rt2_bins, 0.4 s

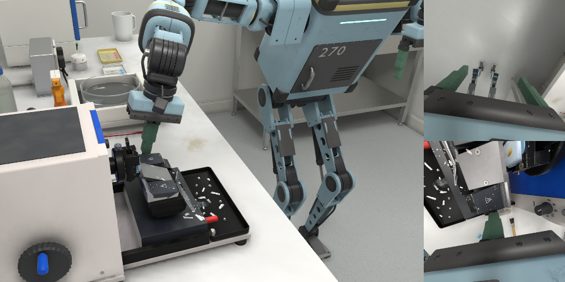R 404 -731 142, 1 -26 -97, 0 -97 26, 0. L 431 -24 254, 0 0 -100, 0 -100 0, 110. Camera 1187 -881 615, -81 32 -50, 35 94 3

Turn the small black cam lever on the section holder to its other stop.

0 128 134 145 129 128 129 156 128 128 128 128 128 128 0
